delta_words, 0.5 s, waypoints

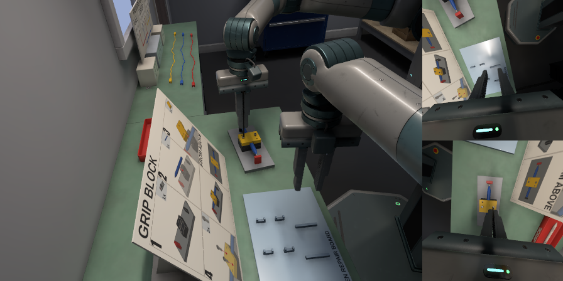R 48 495 670, 0 100 -1, -99 0 -14, 3. L 159 456 392, 0 100 0, 100 0 -7, 30. Base. Camera 597, -6 64 77, 100 9 0

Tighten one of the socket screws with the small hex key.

R right 3 down 3 away 1 cw 23 close 3 L right 0 B500500500
